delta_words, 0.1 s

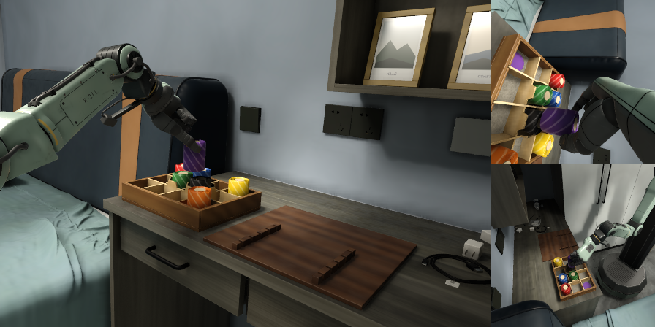R -120 146 872, 71 68 16, -23 1 97, 32, tips 20 21 149, 20 90 150, 8 54 76, -13 52 68. Camera 311, 1 21 98, 100 -6 0

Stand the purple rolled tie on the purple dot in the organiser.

R left 51 down 2 away 13 tipaway 0 close 15t501510499i501490499m500500500r500500500
